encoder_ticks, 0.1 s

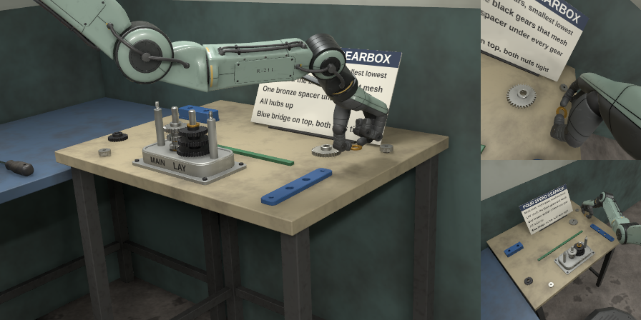R joints 32 37 53 21 -57 -24, 733 -302 33, 3 11 -99, 98 -20 1, 11, tips 23 35 129, 24 76 131, 8 54 76, -14 51 67. Torso joints 690. Base. Camera -426 -1104 494, 67 67 -32, 69 -72 -6
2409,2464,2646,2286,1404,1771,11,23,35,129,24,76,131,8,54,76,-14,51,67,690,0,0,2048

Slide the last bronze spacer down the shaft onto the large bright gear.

2402,2415,2765,2290,1322,1767,0,23,38,127,25,71,129,8,53,76,-14,51,67,690,0,0,2048
